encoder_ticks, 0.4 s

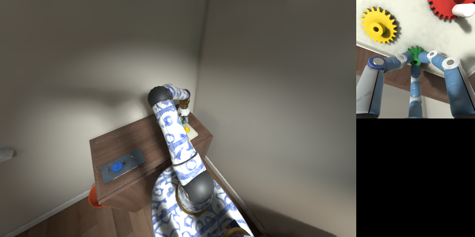R joints -2 56 -45 91 47 53 -60, 515 -241 34, 0 0 -100, 100 0 0, 12, tips 0 -15 145, 12 7 145, -12 7 145. Torso joints 532. Base. Camera 7 111 754, 57 -34 -75, -51 -86 0
2029,2685,1537,3085,2586,2654,1364,12,0,-15,145,12,7,145,-12,7,145,532,0,0,2048

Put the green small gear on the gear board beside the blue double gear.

2024,2677,1534,3091,2581,2657,1366,0,0,5,135,-13,-7,129,12,-8,128,532,0,0,2048
